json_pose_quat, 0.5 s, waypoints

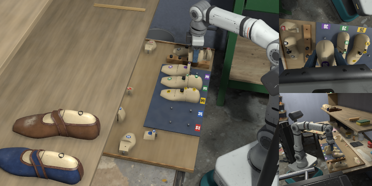R 479 132 130, 0 1 -100, -87 50 1, 46. Base. Camera -676 995 1293, 64 -33 -70, -46 -89 0
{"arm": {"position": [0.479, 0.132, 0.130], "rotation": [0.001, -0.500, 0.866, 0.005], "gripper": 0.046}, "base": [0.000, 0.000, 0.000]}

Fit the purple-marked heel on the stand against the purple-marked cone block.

{"arm": {"position": [0.471, 0.116, 0.084], "rotation": [-0.001, -0.423, 0.906, 0.004], "gripper": 0.037}}
